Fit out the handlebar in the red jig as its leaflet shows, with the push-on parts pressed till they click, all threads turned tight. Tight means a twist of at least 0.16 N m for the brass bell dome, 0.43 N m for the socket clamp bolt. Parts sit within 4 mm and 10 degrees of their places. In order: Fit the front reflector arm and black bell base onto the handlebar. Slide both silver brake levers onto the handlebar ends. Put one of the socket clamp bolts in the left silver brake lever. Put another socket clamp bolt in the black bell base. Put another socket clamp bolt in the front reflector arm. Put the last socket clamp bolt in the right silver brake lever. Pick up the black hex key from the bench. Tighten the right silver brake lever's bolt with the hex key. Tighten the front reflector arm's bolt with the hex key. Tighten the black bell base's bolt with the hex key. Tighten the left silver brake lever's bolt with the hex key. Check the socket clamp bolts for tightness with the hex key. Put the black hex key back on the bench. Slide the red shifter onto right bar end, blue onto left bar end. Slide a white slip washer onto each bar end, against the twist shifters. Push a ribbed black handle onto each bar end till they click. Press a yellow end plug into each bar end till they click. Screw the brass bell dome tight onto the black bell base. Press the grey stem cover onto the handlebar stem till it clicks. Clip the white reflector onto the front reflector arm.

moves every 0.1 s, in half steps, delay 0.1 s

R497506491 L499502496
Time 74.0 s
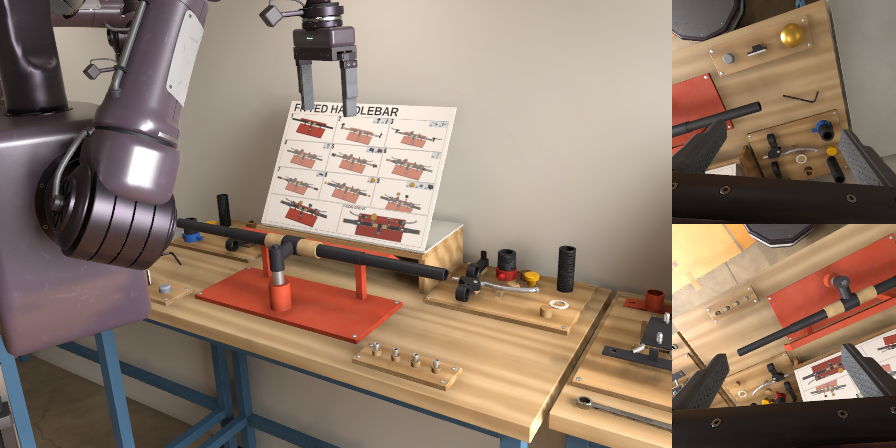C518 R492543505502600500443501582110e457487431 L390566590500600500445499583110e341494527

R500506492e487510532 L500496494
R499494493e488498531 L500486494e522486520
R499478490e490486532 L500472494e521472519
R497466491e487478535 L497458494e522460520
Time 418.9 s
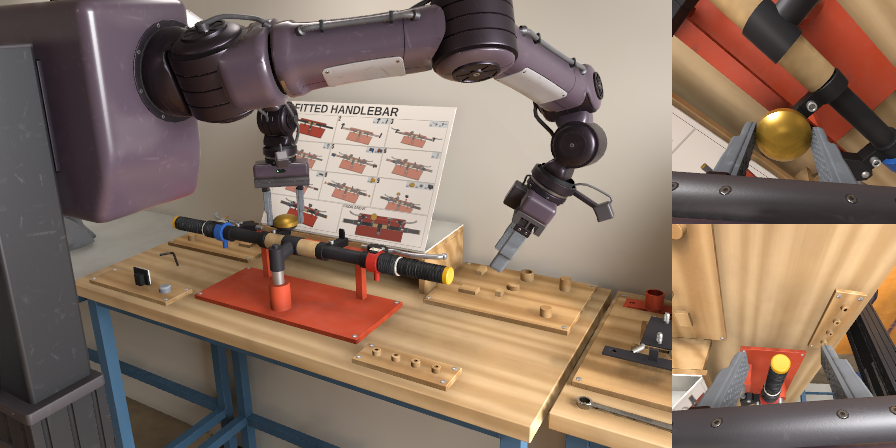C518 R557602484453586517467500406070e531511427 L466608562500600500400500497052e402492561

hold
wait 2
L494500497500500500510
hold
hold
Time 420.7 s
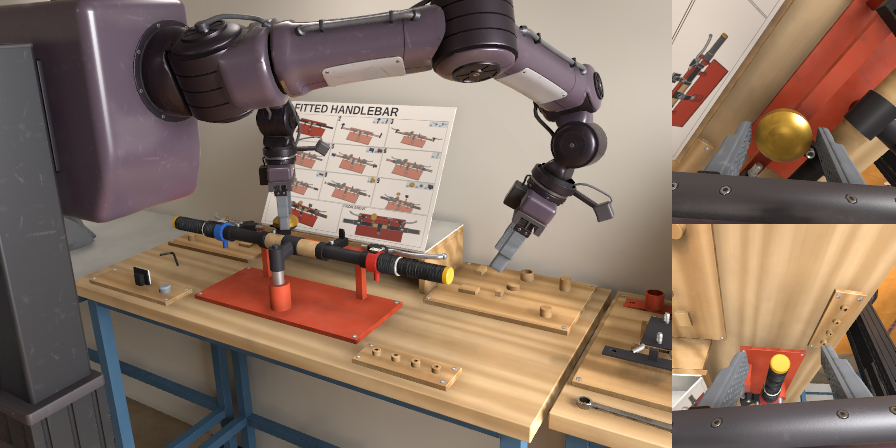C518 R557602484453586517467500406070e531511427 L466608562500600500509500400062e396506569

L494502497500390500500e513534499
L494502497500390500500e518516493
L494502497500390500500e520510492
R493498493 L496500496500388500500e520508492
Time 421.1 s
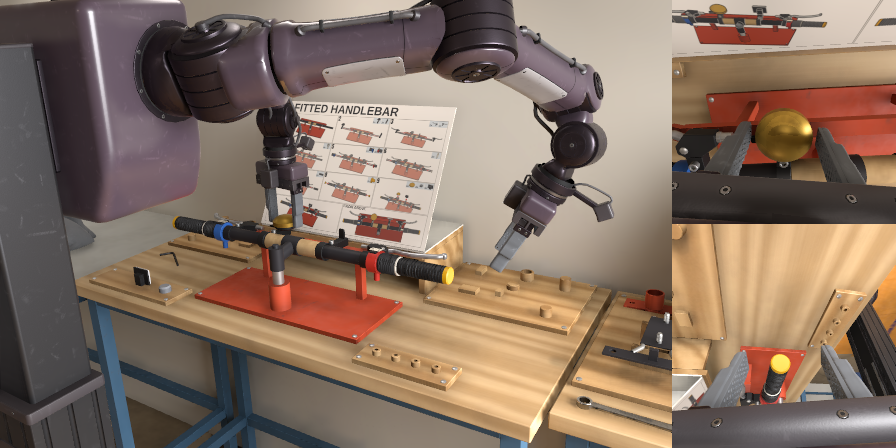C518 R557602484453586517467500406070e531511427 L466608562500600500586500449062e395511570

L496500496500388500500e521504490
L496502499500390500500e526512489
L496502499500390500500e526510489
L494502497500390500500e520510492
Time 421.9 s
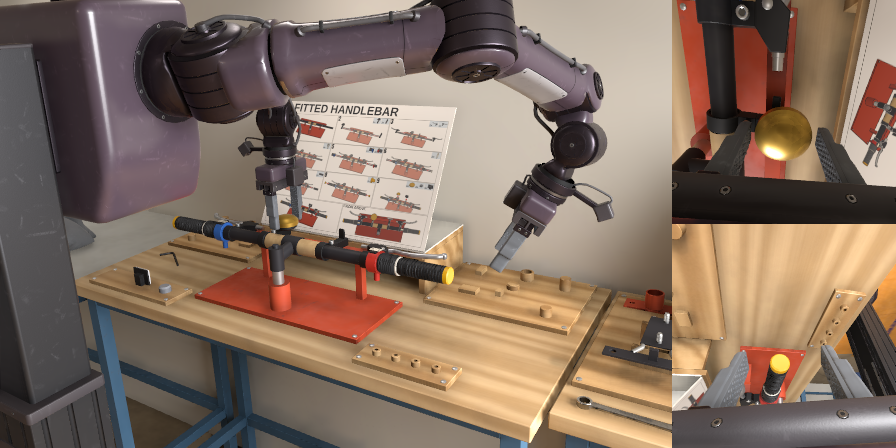C518 R557602484453586517467500406070e531511427 L466608562500600500541500591062e395511570

L494500497500418500460e521506490
L494502497499464501460
L494500497500492500500
L494502497500498500460
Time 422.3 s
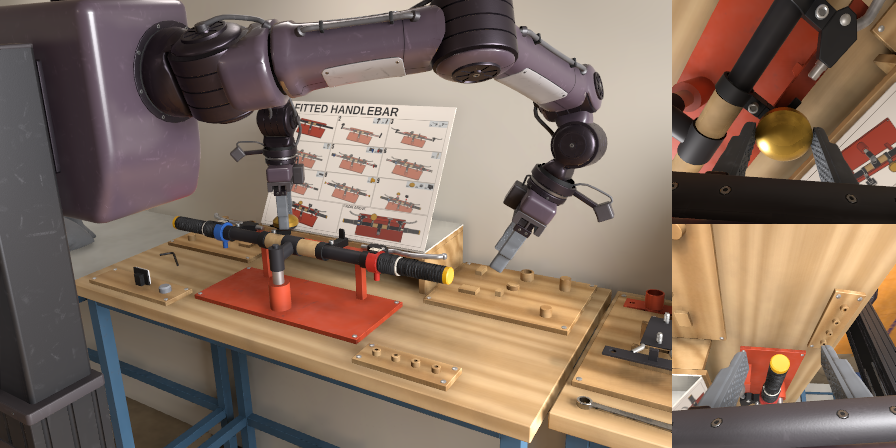C518 R557602484453586517467500406070e531511427 L466608562500600500505500600053e395510570

L494502497500500500490
L494502497500502500490
L494502497500530500490
L494502497500574500500
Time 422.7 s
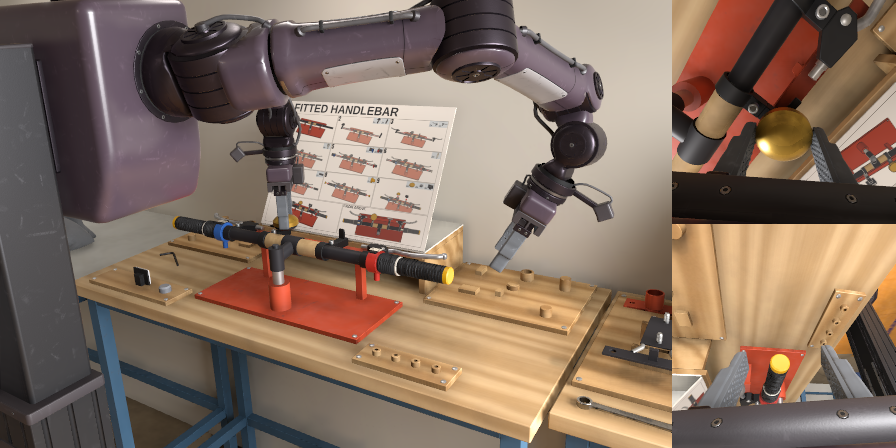C518 R557602484453586517467500406070e531511427 L466608562500600500508500600052e395510570

L494502497500602500500e530480482
L494502497500610500500
L496502499501610501500
L496502499501610501500e534482478
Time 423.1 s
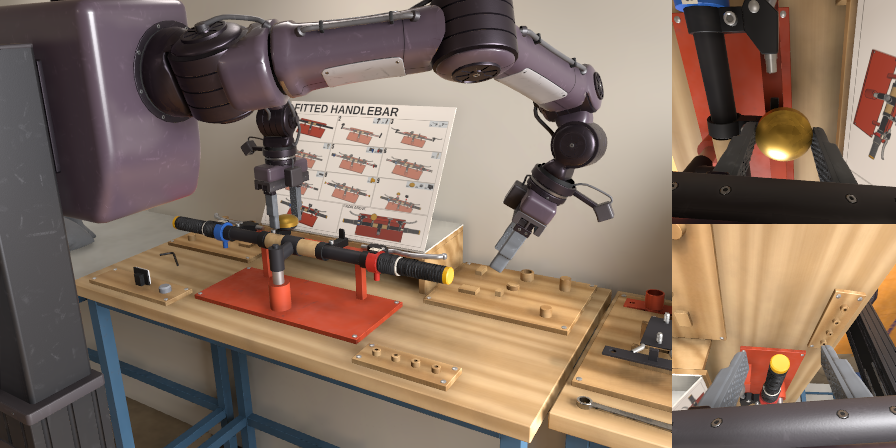C518 R557602484453586517467500406070e531511427 L466608562500600500581500559052e397503567

L496502499500610500500
L496502499500610500500
L496502499500610500500
L496502499500610500500e523506489
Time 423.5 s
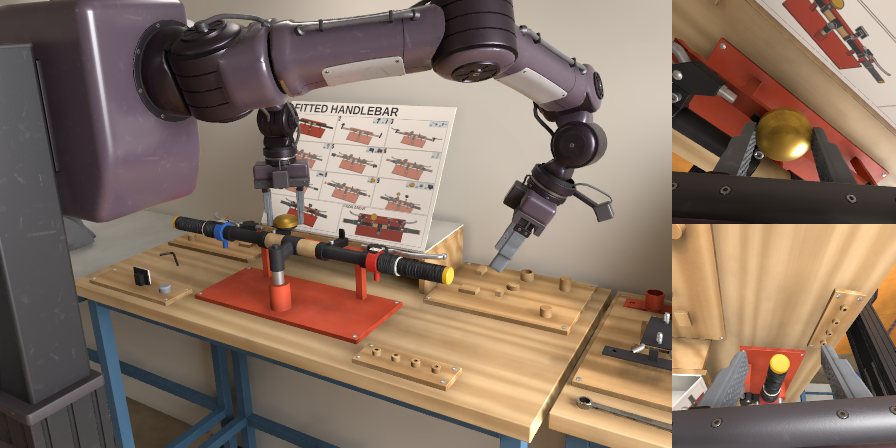C518 R557602484453586517467500406070e531511427 L466608562500600500599500489052e399498565

L496502499500610500500e520518495
L496502499500610500500e520520495
L496502499500610500500e517516495
L496502499500610500500e518514493
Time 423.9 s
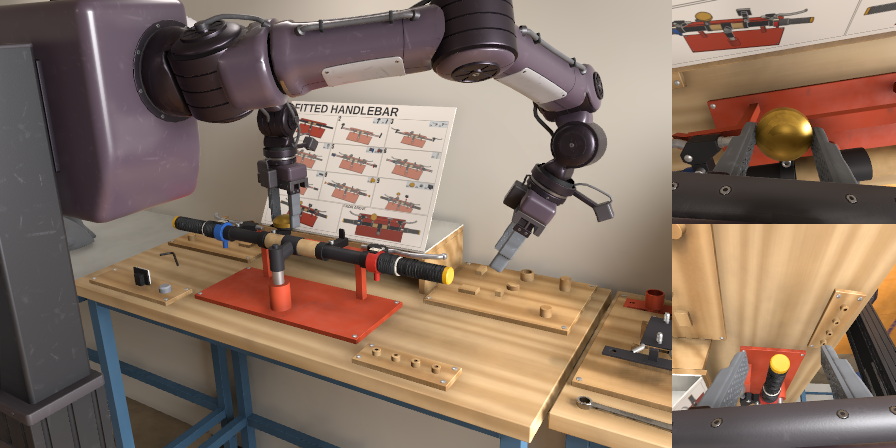C518 R557602484453586517467500406070e531511427 L466608562499600500549500413052e400497564

L496502499500610500500e521516493
L496502499500610500500e517520497
L496502499499610499500e517520497
L496502499499610499500e518512493
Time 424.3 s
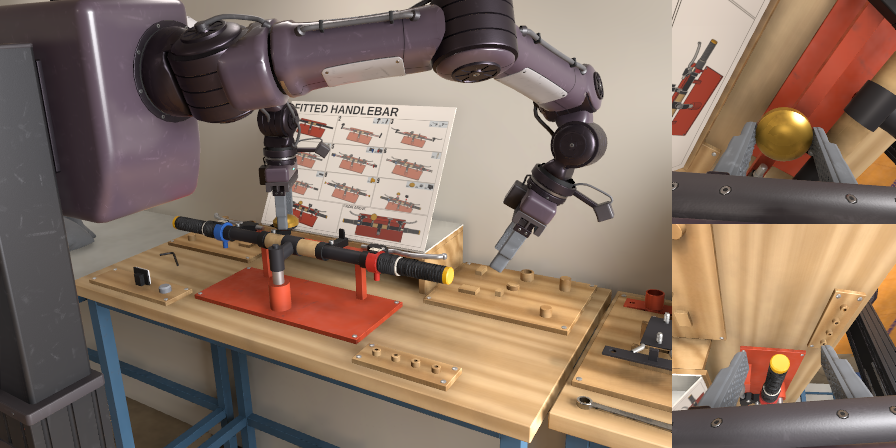C518 R557602484453586517467500406070e531511427 L466608562499600500478500402052e400497564

L497502497501610499500e518512493
L497502497501610499500e518520496
L497502497500610500500
L496502499500610500500
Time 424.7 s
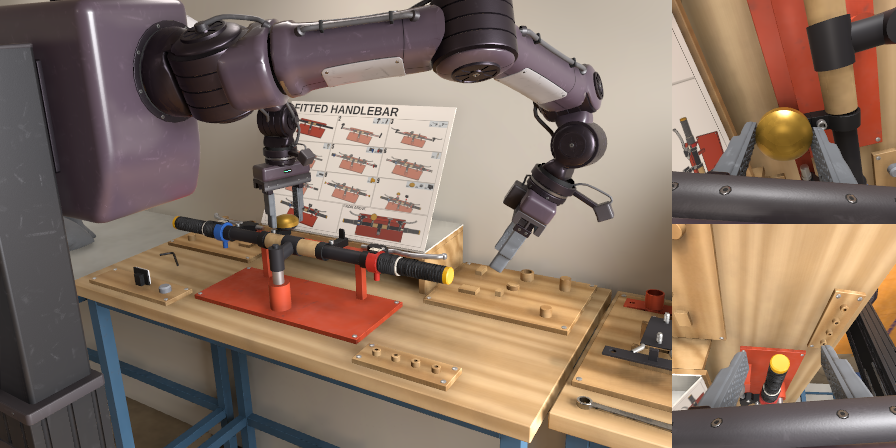C518 R557602484453586517467500406070e531511427 L466608562500600500413500451052e400496564

L496502499500582500500
L496502499500536500500
hold
hold
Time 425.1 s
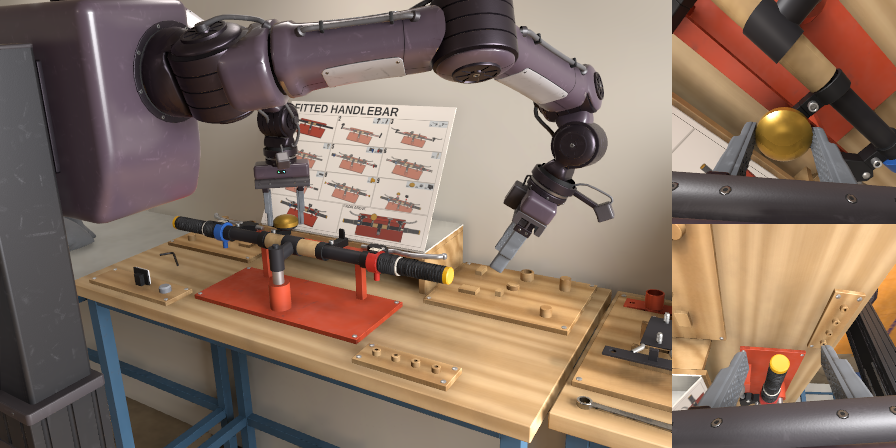C518 R557602484453586517467500406070e531511427 L466608562499600500400499496052e402492561

L494502497501500499510
hold
hold
hold
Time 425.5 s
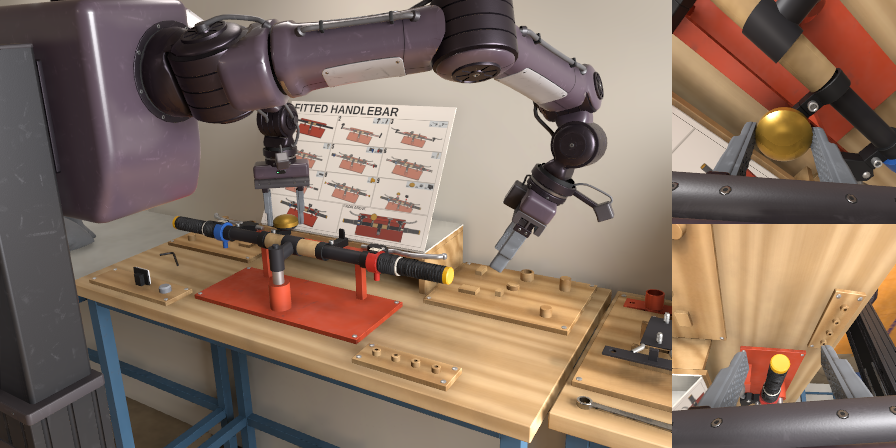C518 R557602484453586517467500406070e531511427 L466608562500600500400500497052e402492561

hold
L496500499
L496500499500490500500
L496502499500448500500
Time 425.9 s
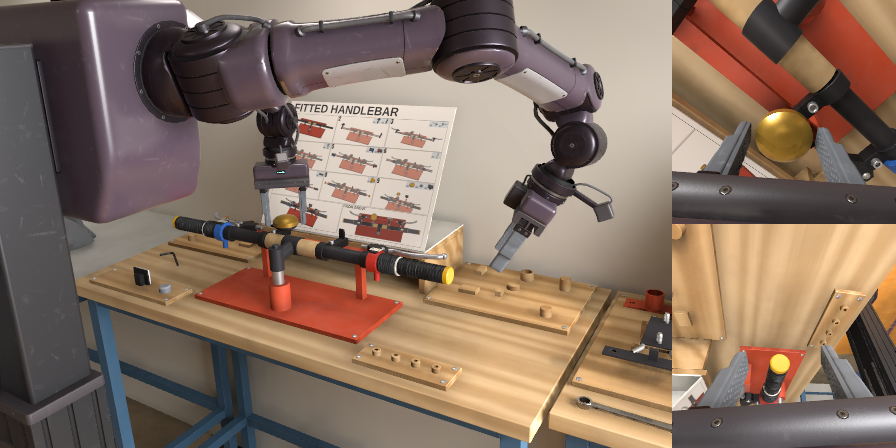C518 R557602484453586517467500406070e531511427 L466608562500600501400500494062e402492561

L496502499500408500500
L493502498500392500500
L494502497500390500500
L494502497500390500500
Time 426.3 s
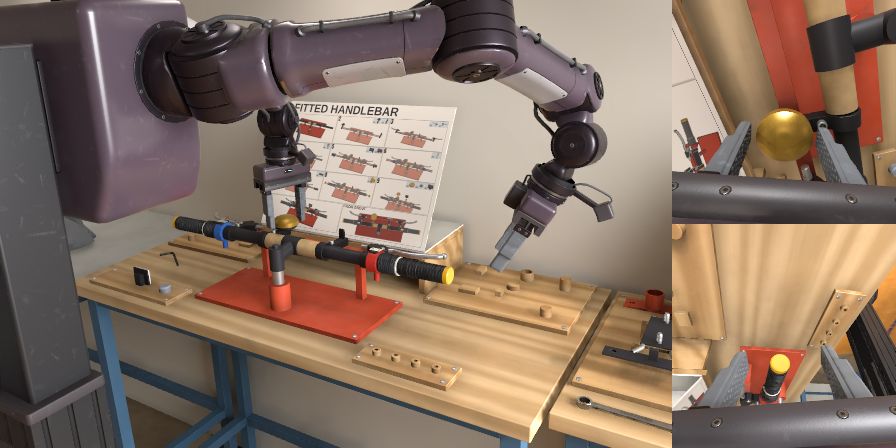C518 R557602484453586517467500406070e531511427 L466608562500600500425500434062e400497564

L494502497500390500500
L494502497500388500500
L494502497500388500500
L494502497500390500500
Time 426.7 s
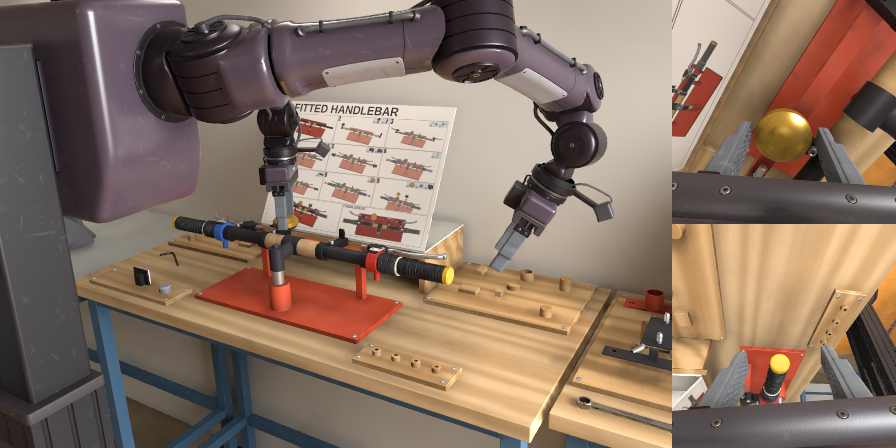C518 R557602484453586517467500406070e531511427 L466608562500600500510500400062e396507569

L494502497500390500500
L494502497500388500500e520530495
L494502497501390501500e524516490
L497502497503390500500e521506490
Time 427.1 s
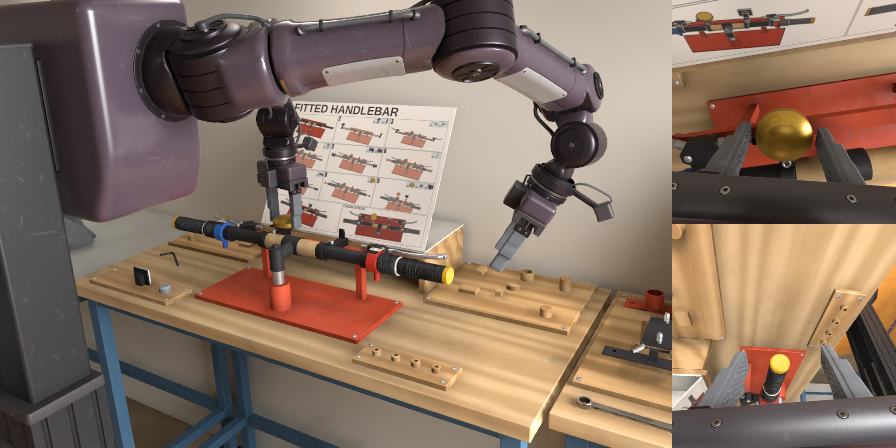C518 R557602484453586517467500406070e531511427 L466608562500600500581500441062e395511570

L496502496501390499500e520512492
L494500497500390500500e520508492
L493502498500390500500e520508492
L496502499500390500500e520508492
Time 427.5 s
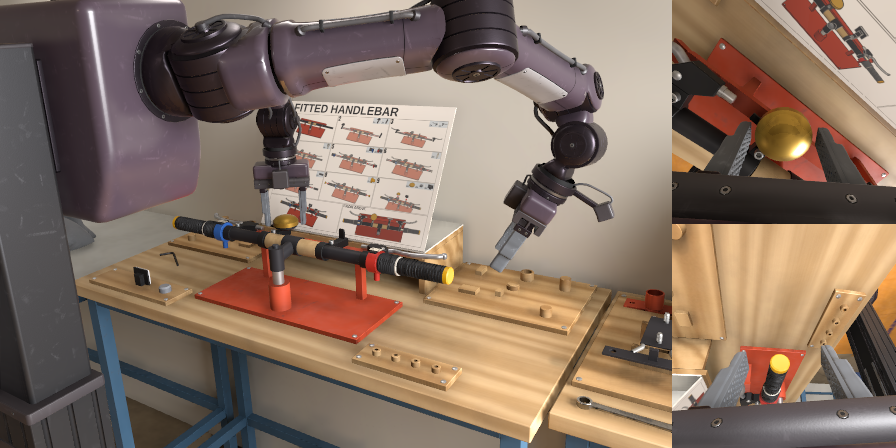C518 R557602484453586517467500406070e531511427 L466609562500600500599500510062e395511570

L496500496500390500500e521506490
L496500496500390500500e520510492
L494502497500390500500e520508492
L494502497500388500500e520510492
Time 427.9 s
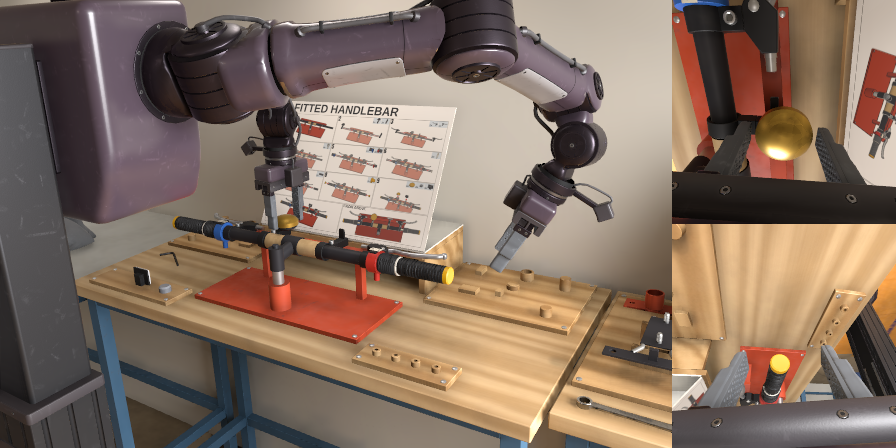C518 R557602484453586517467500406070e531511427 L466609562500600500550500587062e395511570

L494502497500400500460e520508492
L494502497500440500460
L496500499500482500460
L494502497499498501460
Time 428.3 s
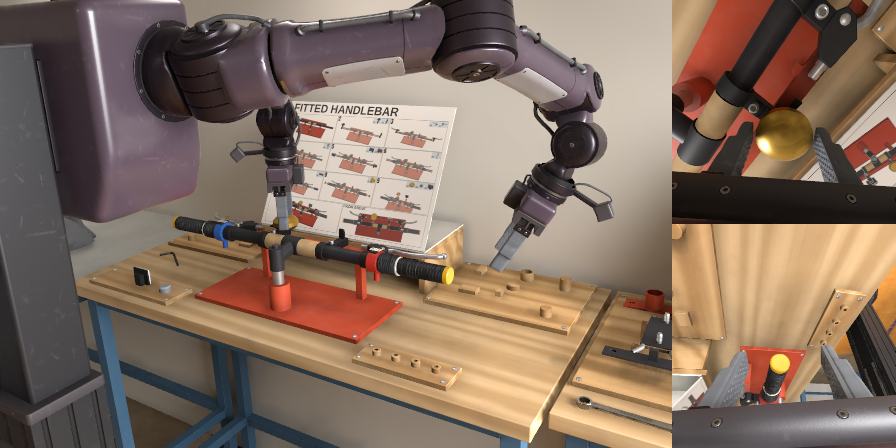C518 R557602484453586517467500406070e531511427 L466608562500600501504499600053e395511570

L494502497499500501490
L494502497500500500490
L494502497500512500490
L494502497499552501500
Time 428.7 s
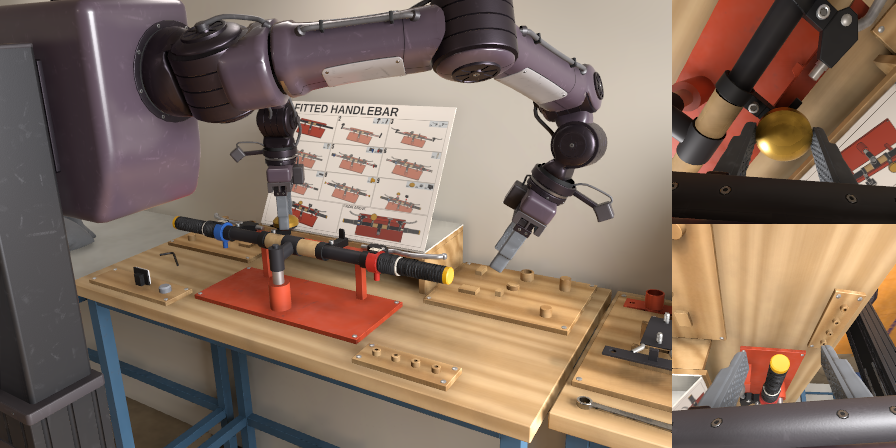C518 R557602484453586517467500406070e531511427 L466608562500600501505499600052e395511570

L494502497500590500500e528484483
L494502497500606500500
L494502497499610501500
L494502497499612501500e533482479
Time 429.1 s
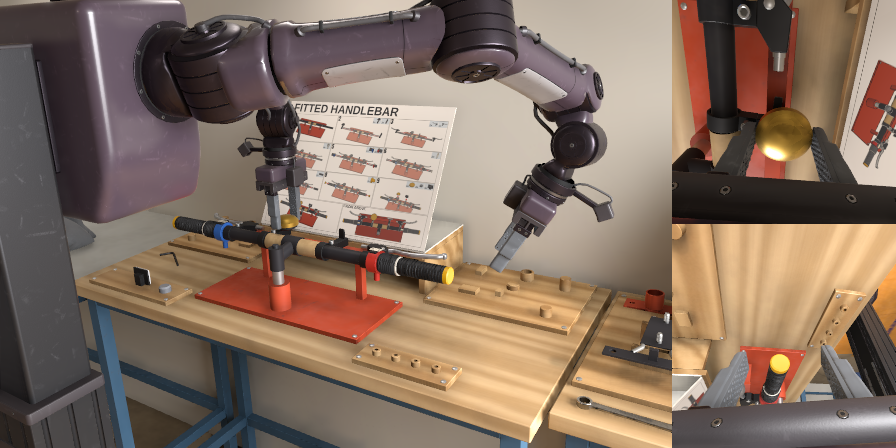C518 R557602484453586517467500406070e531511427 L466609562500600500566500575052e396506568

L496502499500610500500
L496502499500610500500
L496502499501610501500
L496502499501610501500e531496481
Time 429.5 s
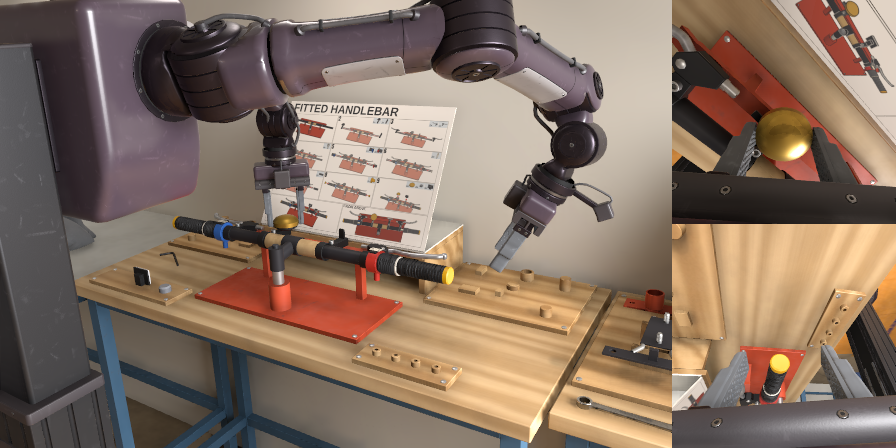C518 R557602484453586517467500406070e531511427 L466609562500600500599500490052e399498565

L496502499500610500500e524514490
L496502499500610500500e518520496
L496502499500610500500e521516493
L496502499500610500500e521516493
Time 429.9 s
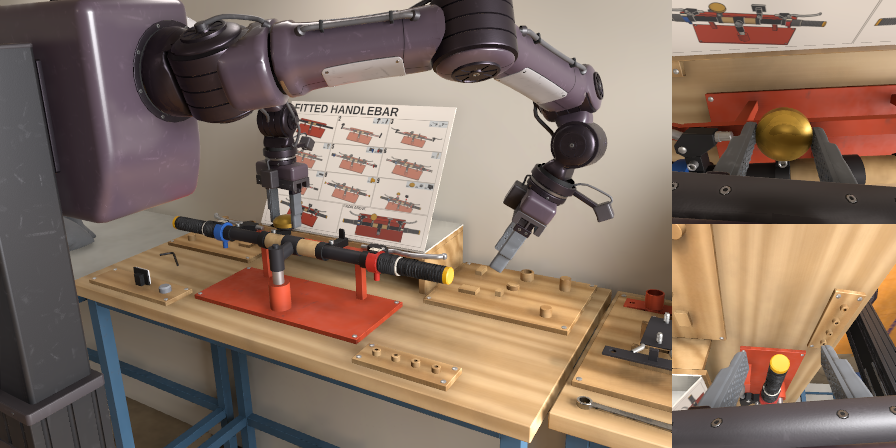C518 R557602484453586517467500406070e531511427 L466609562500600500558500419052e400497564

L496502499500610500500e518520496
L496502499500610500500e517514495
L496502499501610499500e520512492
L496502499501612499500e517514495
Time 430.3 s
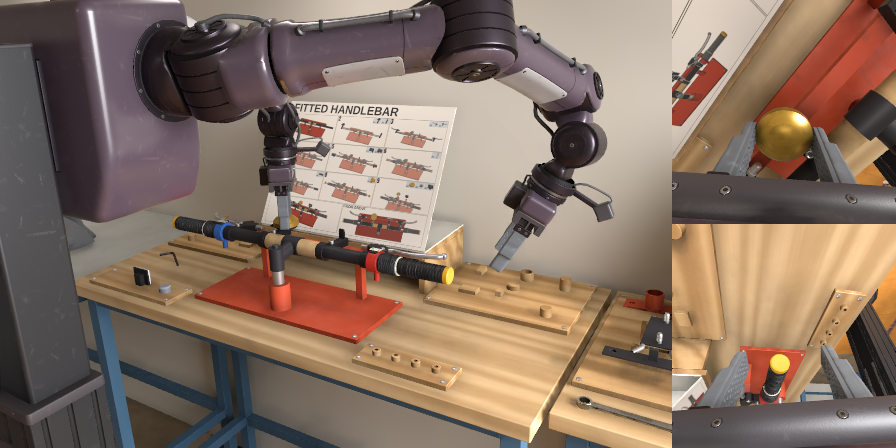C518 R557602484453586517467500406070e531511427 L466608562499600500479500402052e400496563

L496502499500610500500e517522497
L496502499500610500500e518520496
L496502499499610499500e520516495
L496502499500610500500
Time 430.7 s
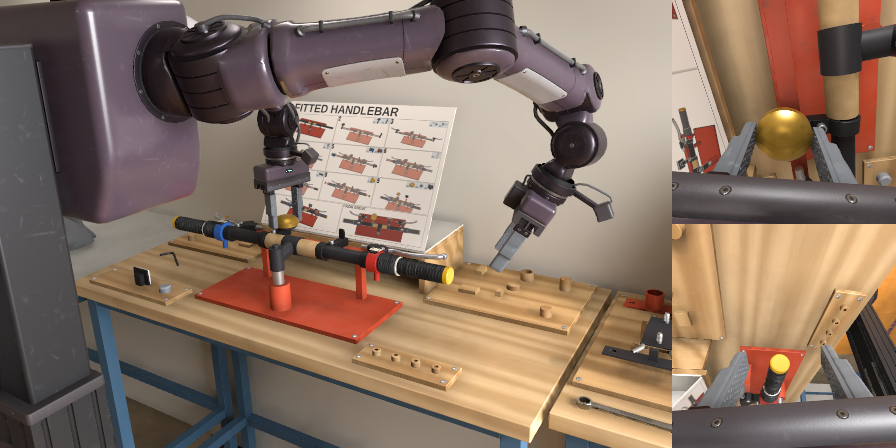C518 R557602484453586517467500406070e531511427 L466608562499600500413499451052e400496564

L496502499501600499500
L497502497501560499500
hold
hold
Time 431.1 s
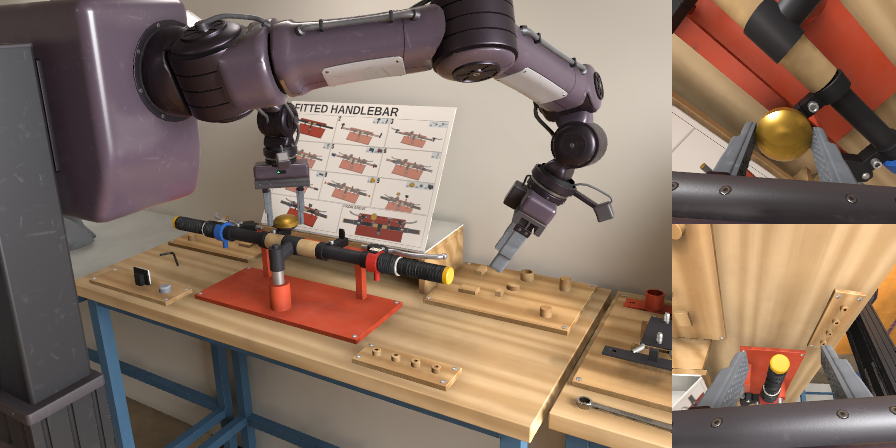C518 R557602484453586517467500406070e531511427 L466608562499600500400499497052e402493561

L496502499500500500510
hold
hold
hold
hold
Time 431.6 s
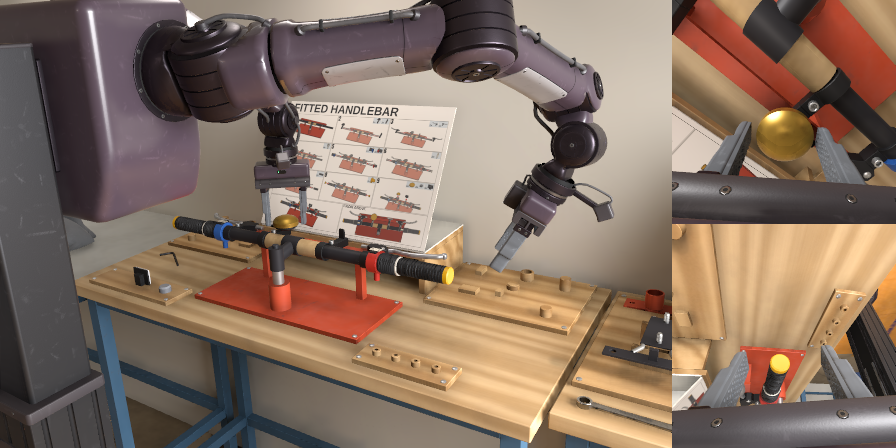C518 R557602484453586517467500406070e531511427 L466609562499600500400499497062e402493561

L494502497500468500500
L494502497501420499500
L493502498501392499500
L493502498500384500500
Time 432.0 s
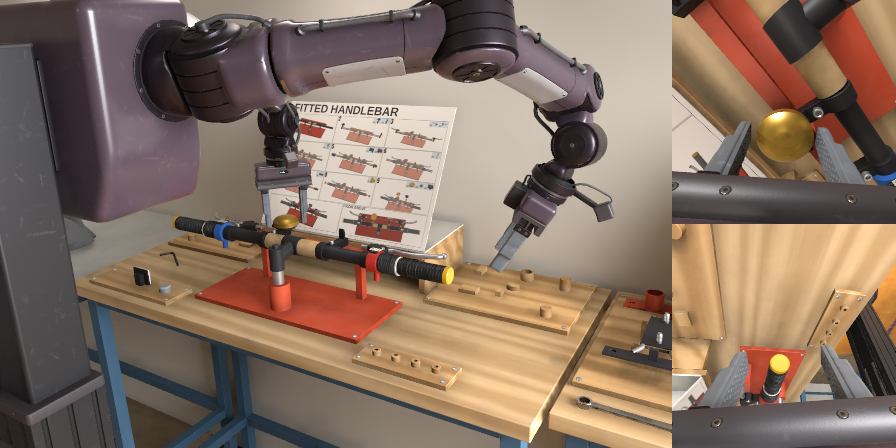C518 R557602484453586517467500406070e531511427 L466609562500600501409500459062e400497564

L494502497500384500500
L494502497500384500500
L494502497500384500500
L494502497500384500500
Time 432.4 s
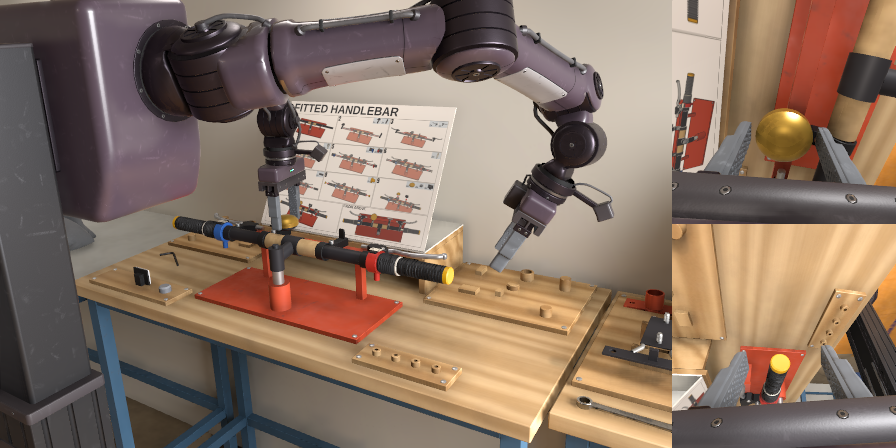C518 R557602484453586517467500406070e531511427 L466608562500600500474500403062e397505568

L494502497500382500500
L494502497500384500500
L494502497500384500500e517524495
L494502497500384500500e520512492
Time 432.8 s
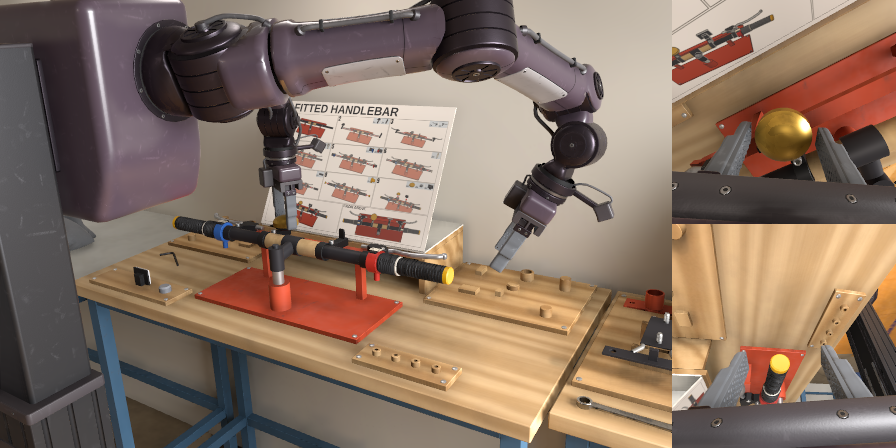C518 R557602484453586517467500406070e531511427 L466609562500600500559500419062e395511570

L497500497503384500500e521504490
L496502496501384501500e526510489
L496502496500384500500e520510492
L494502497500382500500e520508492
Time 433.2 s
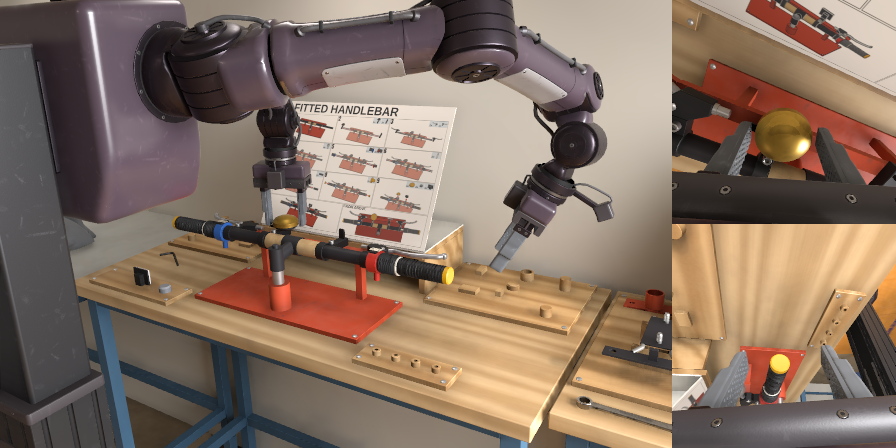C518 R557602484453586517467500406070e531511427 L466609562500600500600500494062e395511570

L494500500500382500500e518514493
L494500497500384500500e520510492
L494502497500384500500e520512492
L496502496500384500500e520510492
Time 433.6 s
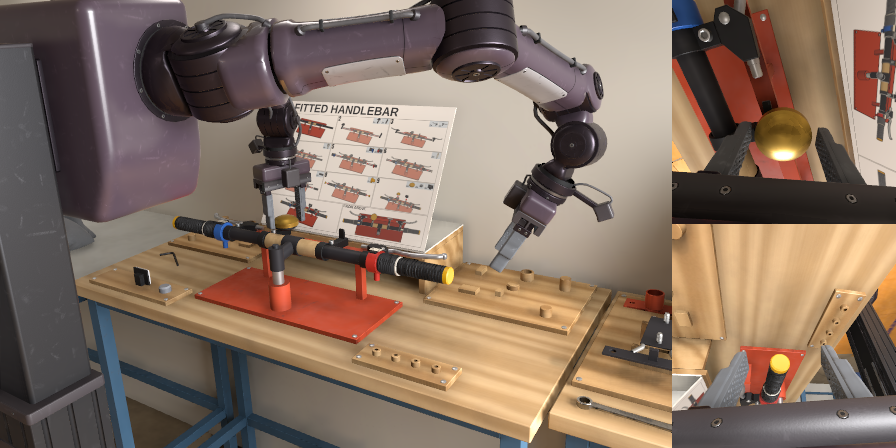C518 R557602484453586517467500406070e531511427 L466609562500600500567500574062e395511570

L494502497500382500500e521504490
L494502497500384500500e520508492
L494500497500384500500e520510492
L494502497500384500460
